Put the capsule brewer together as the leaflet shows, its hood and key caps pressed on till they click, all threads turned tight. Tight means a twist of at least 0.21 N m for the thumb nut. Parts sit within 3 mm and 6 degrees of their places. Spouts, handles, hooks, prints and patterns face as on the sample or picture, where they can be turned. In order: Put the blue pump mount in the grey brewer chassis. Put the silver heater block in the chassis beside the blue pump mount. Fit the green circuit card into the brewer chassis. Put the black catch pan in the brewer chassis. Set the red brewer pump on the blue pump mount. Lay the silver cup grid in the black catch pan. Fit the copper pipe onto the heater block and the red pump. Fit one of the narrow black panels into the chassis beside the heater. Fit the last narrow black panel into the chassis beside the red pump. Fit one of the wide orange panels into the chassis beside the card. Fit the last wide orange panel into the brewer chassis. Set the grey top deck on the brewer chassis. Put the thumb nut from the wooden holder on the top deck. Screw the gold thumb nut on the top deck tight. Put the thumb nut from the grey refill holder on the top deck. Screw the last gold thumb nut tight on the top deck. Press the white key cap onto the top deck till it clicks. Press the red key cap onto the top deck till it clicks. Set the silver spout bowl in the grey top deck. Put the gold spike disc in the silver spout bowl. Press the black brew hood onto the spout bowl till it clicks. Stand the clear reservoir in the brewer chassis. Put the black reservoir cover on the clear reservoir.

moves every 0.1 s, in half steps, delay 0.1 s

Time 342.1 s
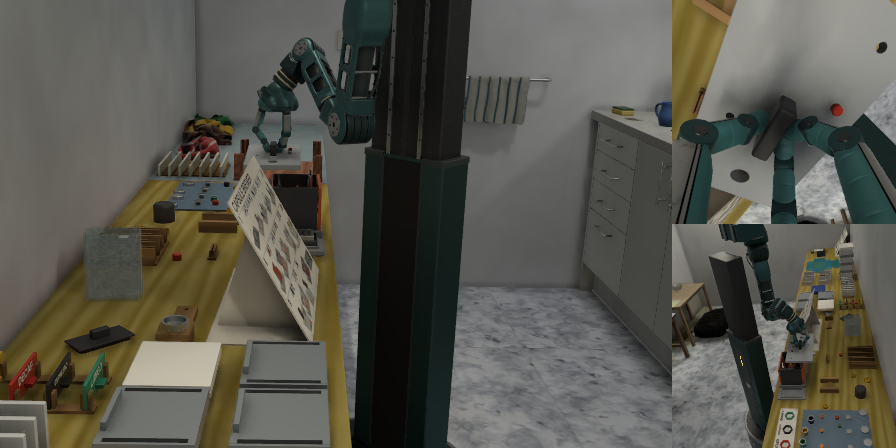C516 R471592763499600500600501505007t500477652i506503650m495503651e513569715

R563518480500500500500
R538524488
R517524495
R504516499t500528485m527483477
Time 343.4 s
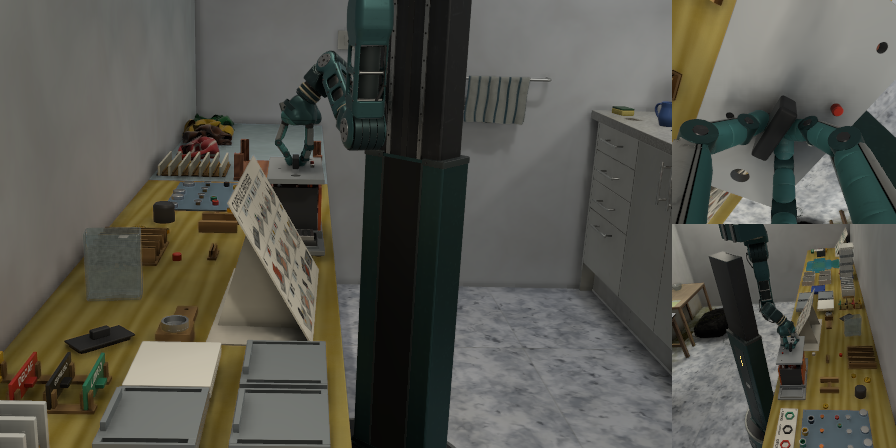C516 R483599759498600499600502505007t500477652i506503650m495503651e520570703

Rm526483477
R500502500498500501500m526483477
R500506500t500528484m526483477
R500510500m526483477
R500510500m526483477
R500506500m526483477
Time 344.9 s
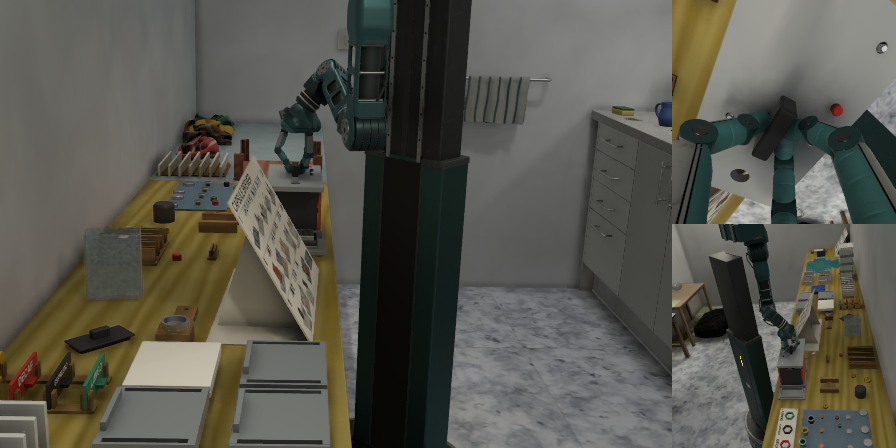C516 R483605759498600498600502505007t500477652i506503650m495503651e520570702

R500516500m526483477
Rm526483477
R502502499m526483477
Rm526483478
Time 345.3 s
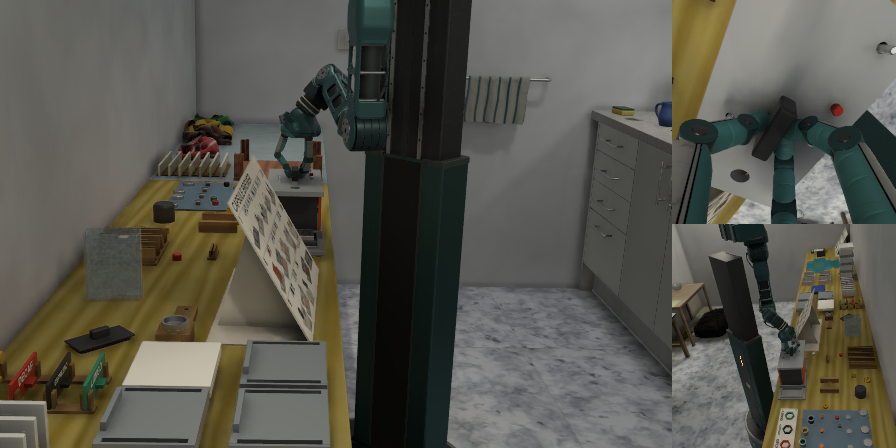C516 R483607759498600499600502505007t500477652i506503649m495503651e521570701

Rm525483478
R500504500t500522489i480489484m520486484
Rt500508497i493496496m507495496
R497502499t500499500i501500500m499500500
Rt500499500
Rt500499500i501501500m499501500
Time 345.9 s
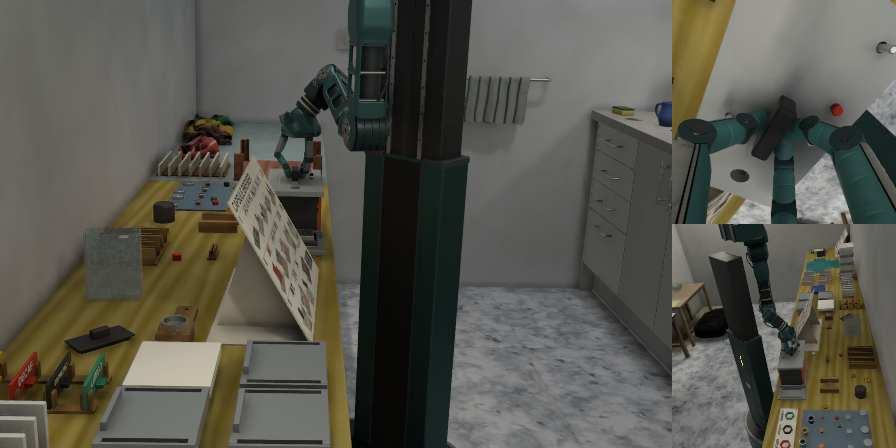C516 R483607759498600499600502505011t500475653i507504650m493504652e521570701

Rt500499500i502501500m498501500
Rt500495500i507504501m494504500
Rt500490500i517510502m483510500
Rt500492500i517510502m481511500
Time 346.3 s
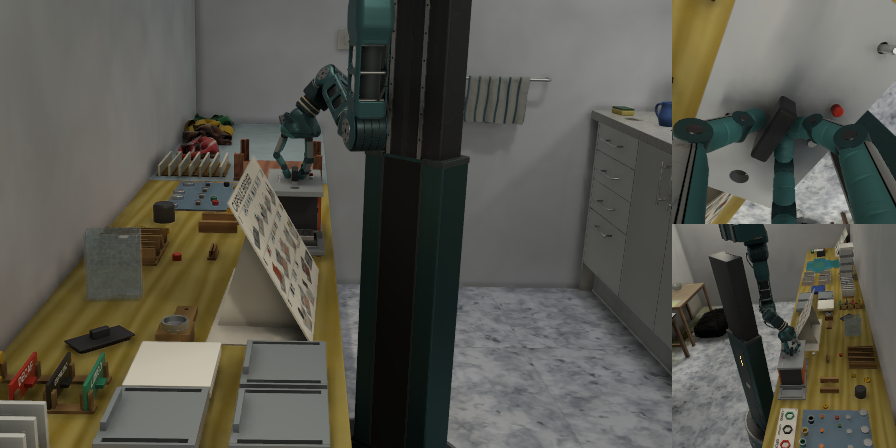C516 R483608759498600498600502505019t500471653i511506650m489506652e521570701

Rt500497499i511506501m488507500
Rt500502500
R498500501t500504500m500500501
R496500501t500505500
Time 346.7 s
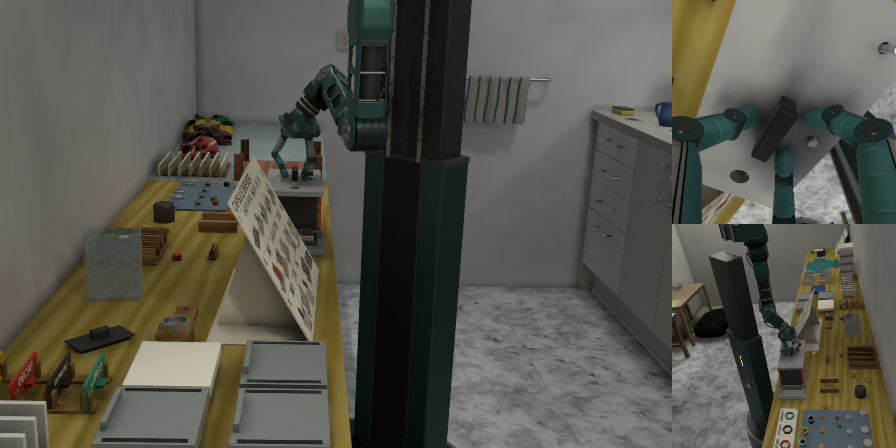C516 R483608759498600498600502505044t500467652i525514652m475515652e521570701

R494500500t500504500
hold
hold
hold
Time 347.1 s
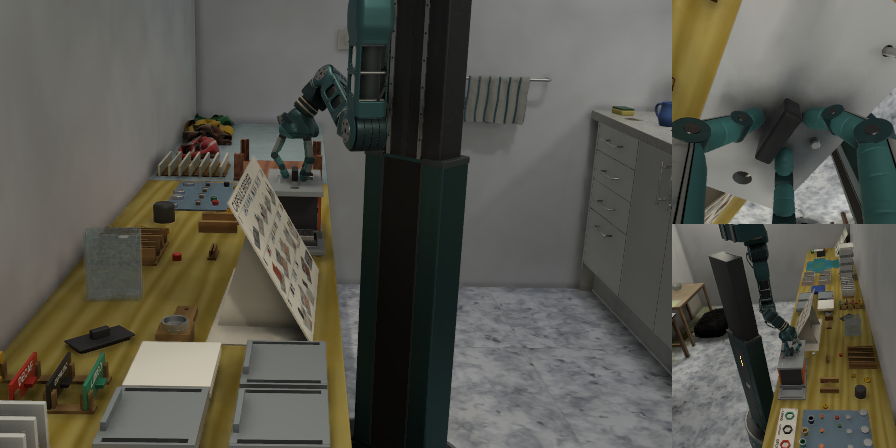C516 R482608759498600498600502505041t500471652i525514652m475514653e521570701

R500476500
R498454501
R490452501
R479462500
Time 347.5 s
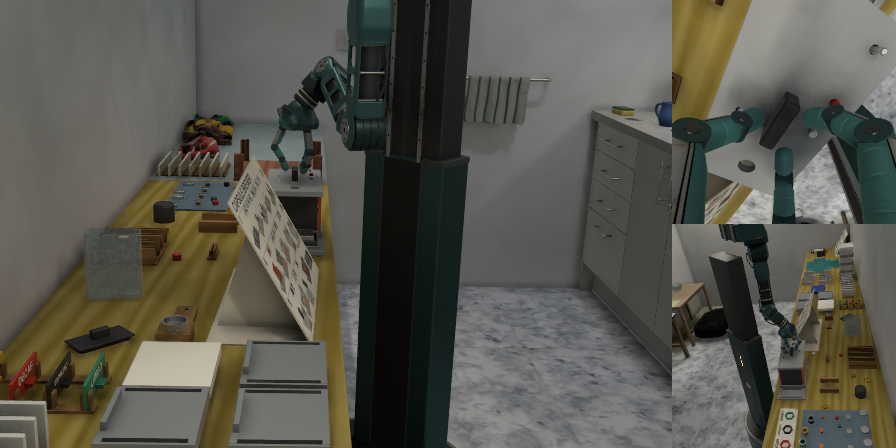C516 R481602759498600499600502505041t500471652i525514652m475514653e520570703

R459472503
R436480504
R413488505
R399496505500498500500
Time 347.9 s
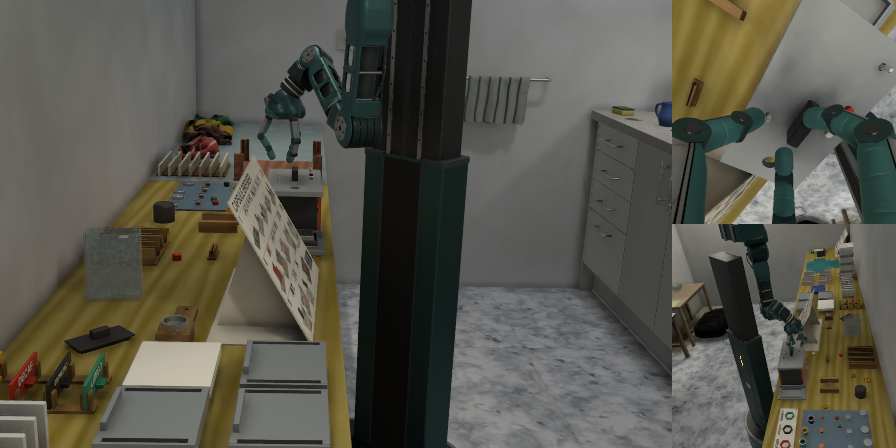C516 R471596760499600499600502505041t500471652i525514652m475514653e517570709

R394504504
R394506504t500498500i501501501m498501500
R394508504
R394510504500502500500
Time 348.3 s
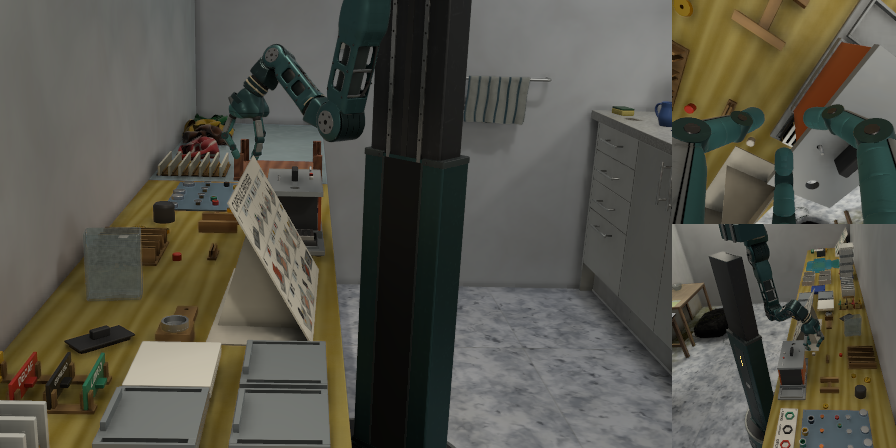C516 R448597761499600498600501506042t500470652i525515652m475515653e507568717

R394512504
R394512502
R396514502
R396518502501502502500
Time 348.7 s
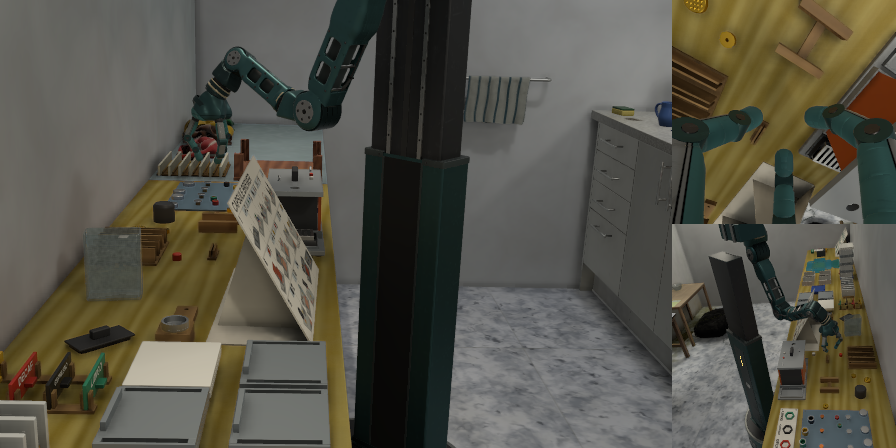C516 R425599761500600498600500505044t500469652i526515653m474515653e494563724

R398522503
R402526502503502501500
R418532501
R437538499503502501500
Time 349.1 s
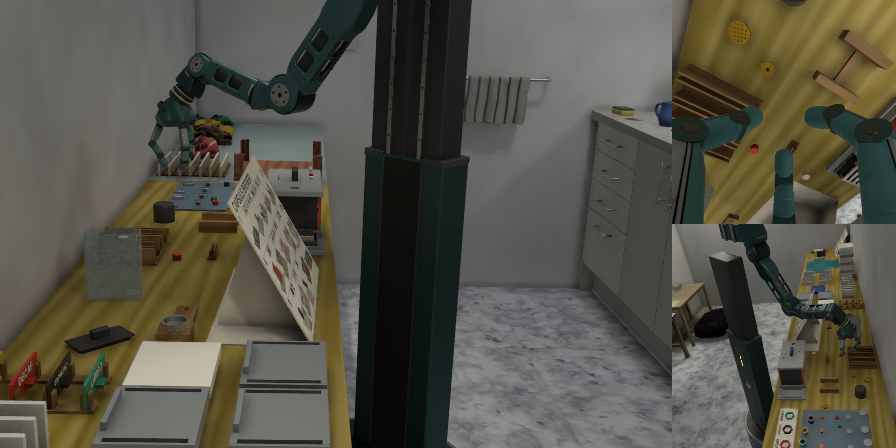C516 R403604761500600499600500504044t500469652i526515653m474515653e479554728

R465538501
R488530502
R501518502
hold
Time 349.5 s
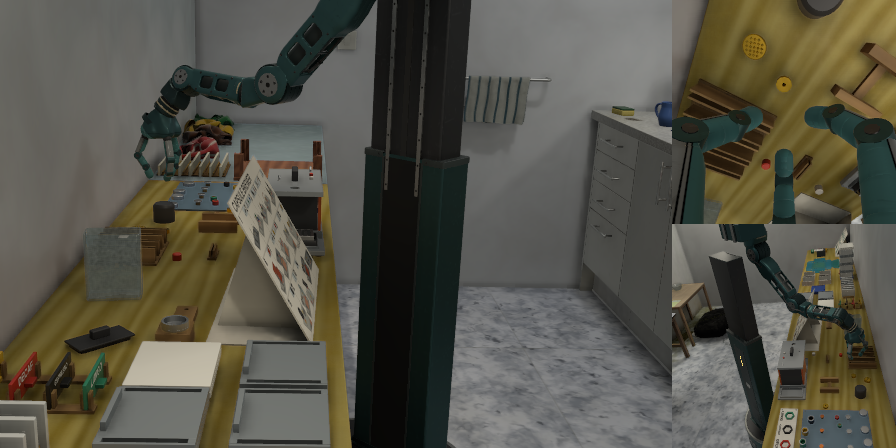C516 R397611761500600499600500503044t500469652i526515653m474515653e472549730

hold
R500500500
hold
R500508500e500510500
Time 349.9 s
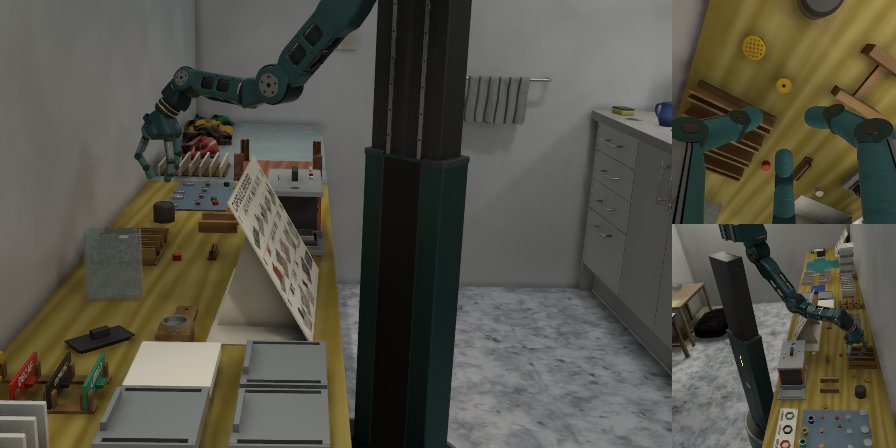C516 R397611761500600500600500503044t500469652i526515653m474515653e472549730

R500522500e500524500
R500536500e500538500
R500548500e500544500
R500556500e500544500
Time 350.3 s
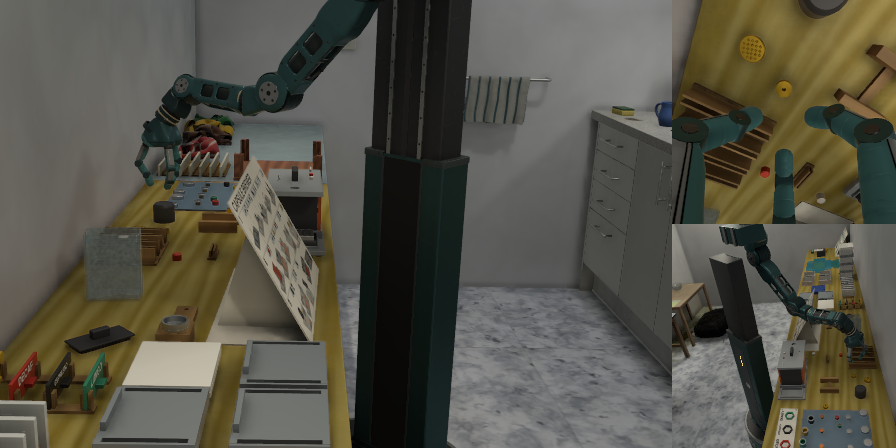C516 R397617762500600500600500503044t500469652i526515653m474515653e472554730

R500554500e500542500
R500544500e500542500
R500540500e500542500
R500540500e502544499
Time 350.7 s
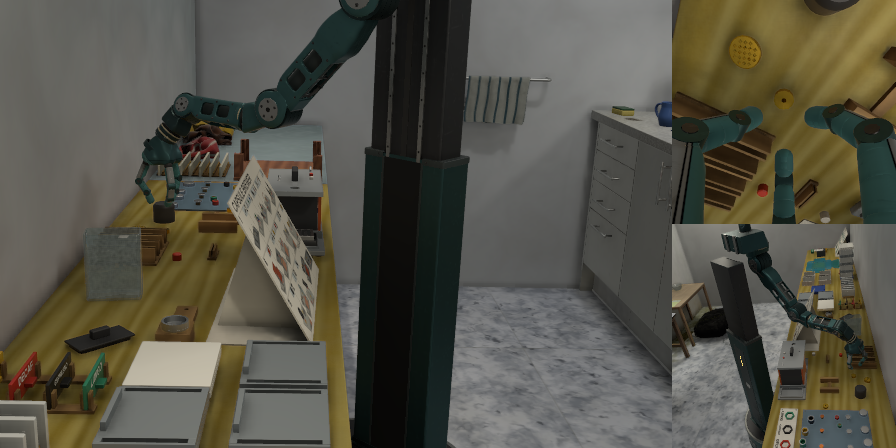C516 R397628762500600500600500503044t500469652i526515653m474515653e472563730

R500542500e502544499
R500542500e502544499
R500534500e502544499
R500518500e502534499
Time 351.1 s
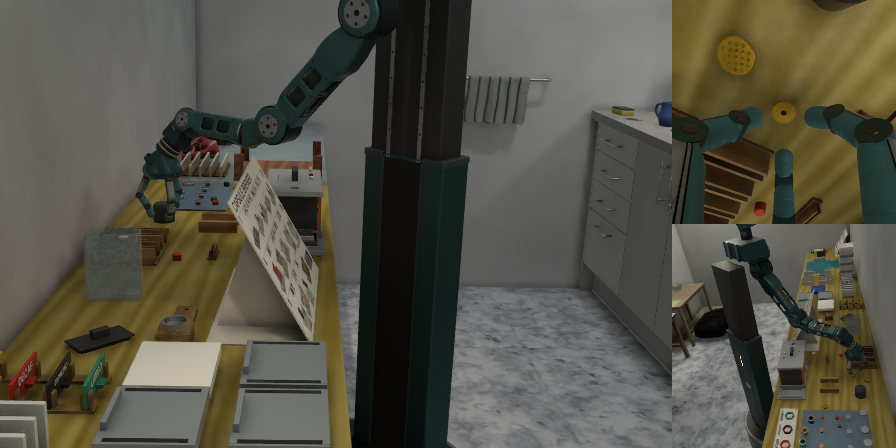C516 R397637762500600500600500503044t500469652i526515653m474515653e472572730

hold
hold
hold
hold
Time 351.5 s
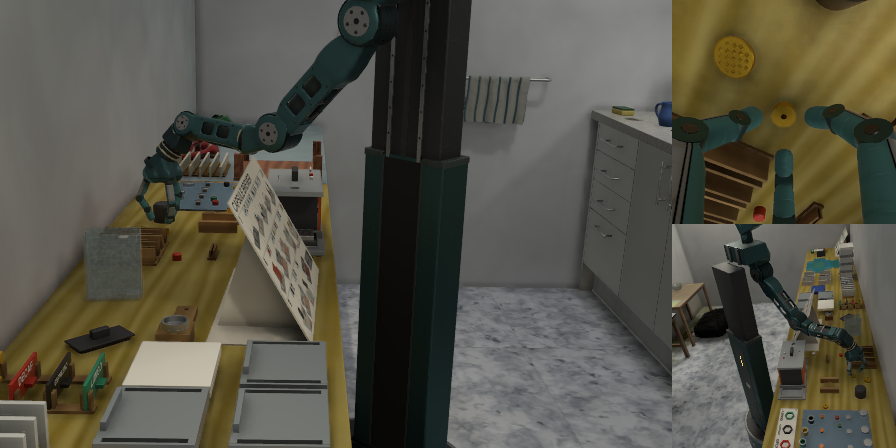C516 R397639762500600500600500503044t500469652i526515653m474515653e472577730

hold
R499518498
R501534497502500499500
R501540497
R500538500
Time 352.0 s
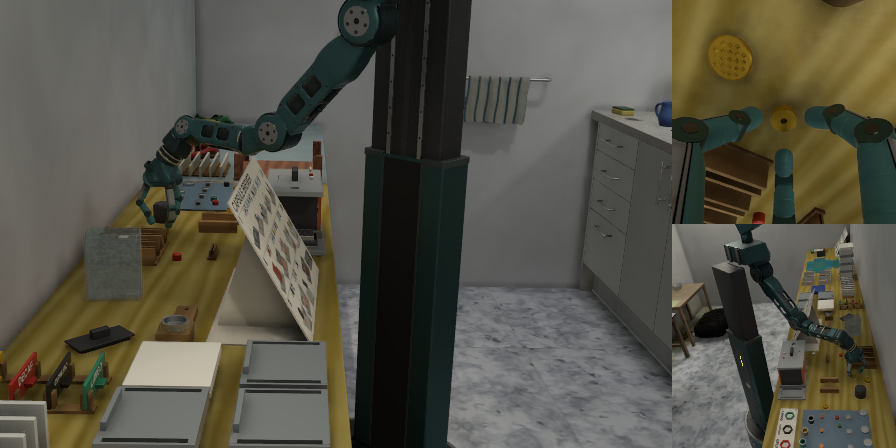C516 R397642761500600500600500503044t500469652i526515653m474515653e471576730

R500524500
hold
hold
Rt500503500i497498500m503498500
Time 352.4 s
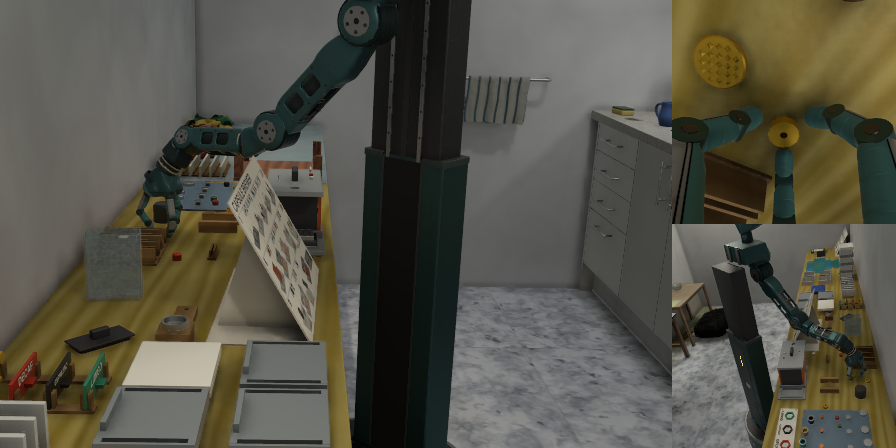C516 R397647761500600500600500503044t500469652i526515653m474515653e471576730

Rt500505500i495497500m505497500
Ri495497500
Rt500505500i495497499m505497499
Rt500505500i495497499m505497499
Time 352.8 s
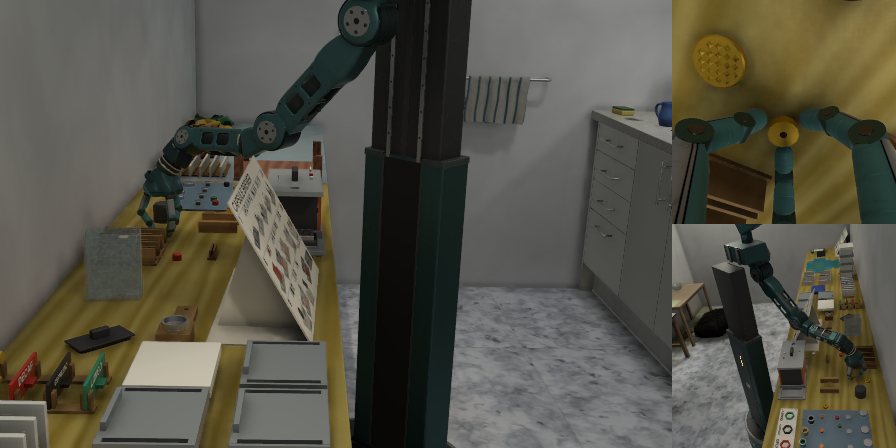C516 R397647761500600500600500503034t500474652i521512653m478513653e471576730

Rt500505500i495497500m505497500
Rt500505500m504498500
Rt500501500i500500501m504498500
Rt500504498i494497497m505497497
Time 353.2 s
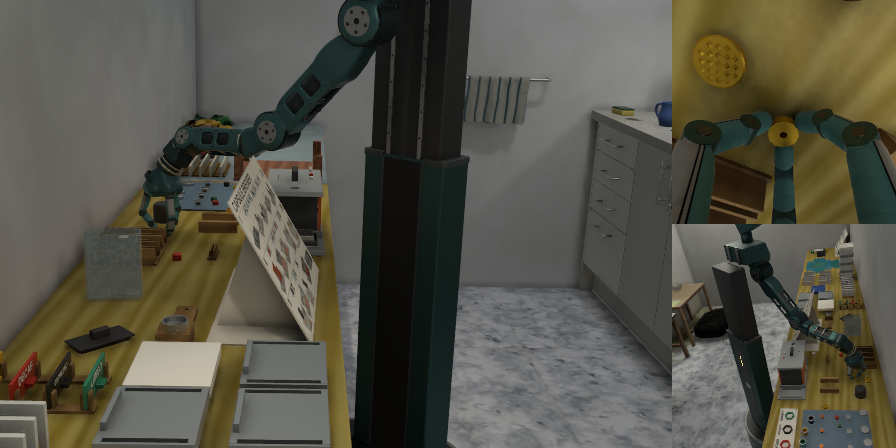C516 R397647761500600500600500503025t500479653i518510653m482510653e471576730

Rt500509496i488493493m511493494
hold
hold
R500498500
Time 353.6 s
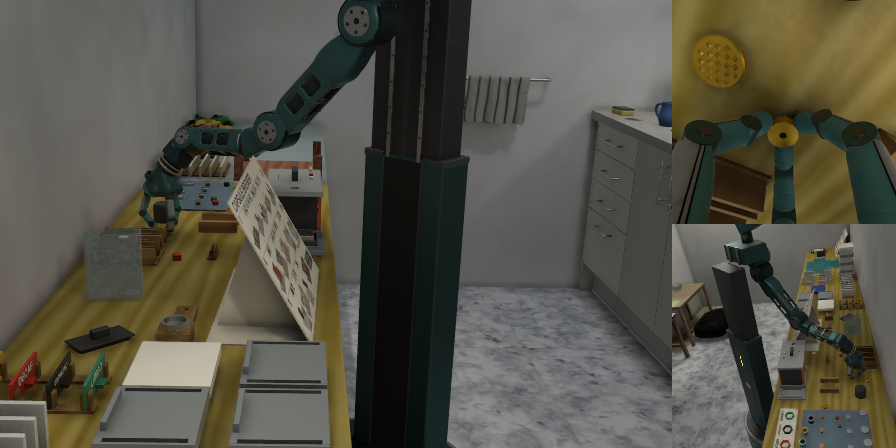C516 R397647761500600500600500503023t500480652i516509652m483510652e471576730

R500492500t500509496m511494494e500490500
R500478500i489493494e500476500
R500462500m511493494e500464500
R500450500i488493494e502460499
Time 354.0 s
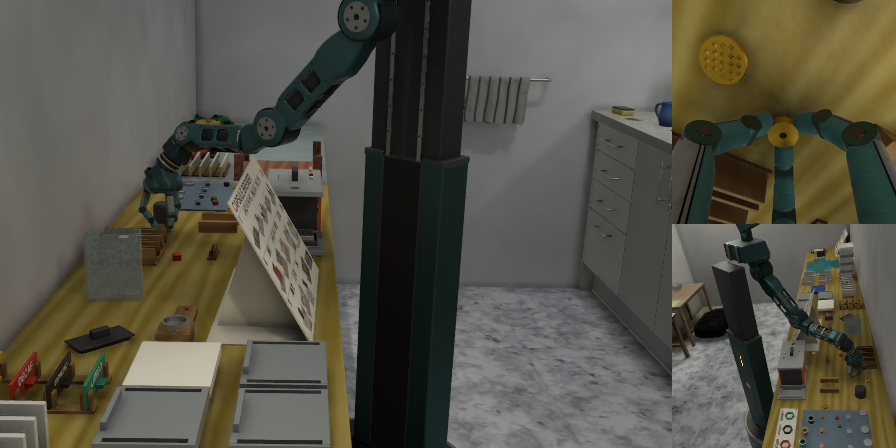C516 R397644761500600500600500503022t500480652i516510652m483510652e471574730

R500448500t500510496m512493494e504460499
R500454500e502462499
R502460499e502462499
R500462500i487492493e500460500
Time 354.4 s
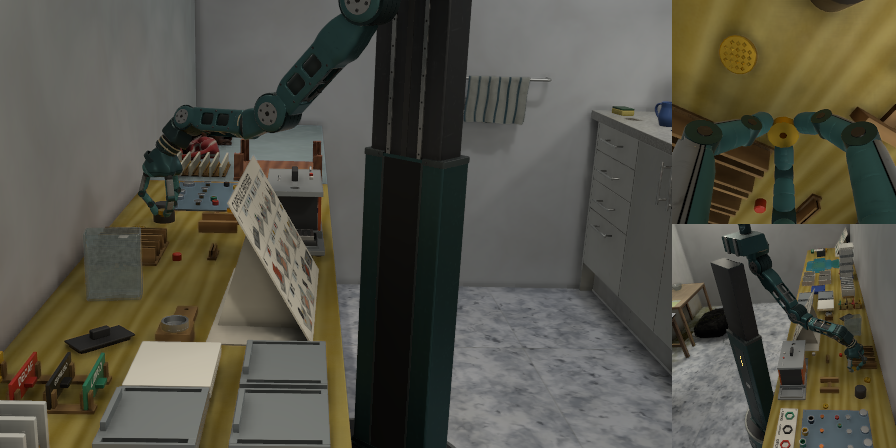C516 R397634761500600500600500503022t500480652i516510652m483510652e471565730

R500460500t500510495e500460500
R500460500m513493493e500460500
R500460500e500460500
R500462500e500460500
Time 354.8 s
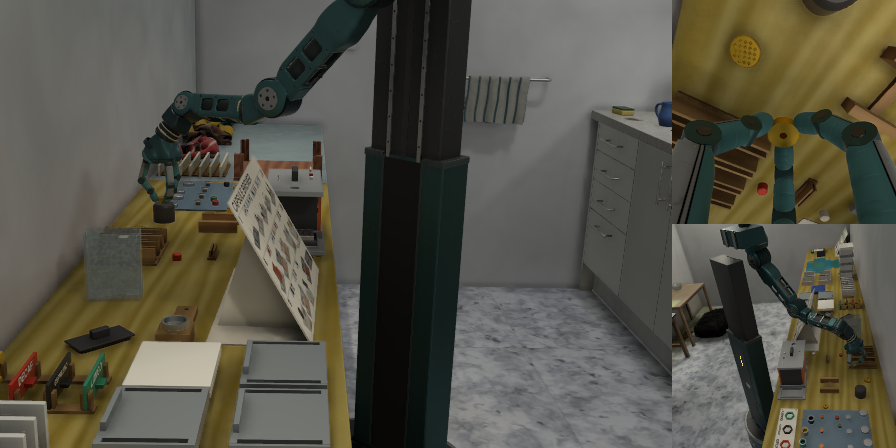C516 R397625761500600500600500503022t500480652i516509652m483510652e471557730

R500468500t500511495i486492492m514492493e498460501
R500482500e498466501
Re498482501
hold
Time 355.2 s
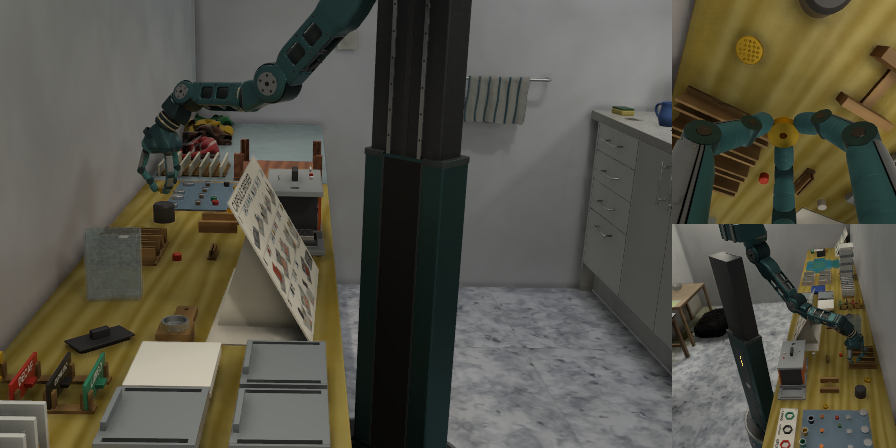C516 R397620761500600500600500503022t500480652i516509652m483510652e471548730

hold
Ri485491492m514492492
Rt500512495m515492492
R508488499
R519470500498498501500
